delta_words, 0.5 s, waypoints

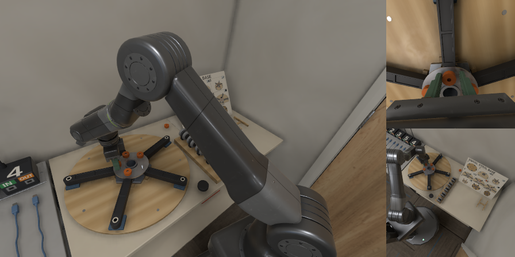R -265 577 485, 3 100 1, -40 0 92, 37. Base. Camera 641, 5 61 79, 100 -9 0

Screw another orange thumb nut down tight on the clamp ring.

R right 3 near 2 tipnear 2 ccw 58 tipleft 1 close 22 B500500500
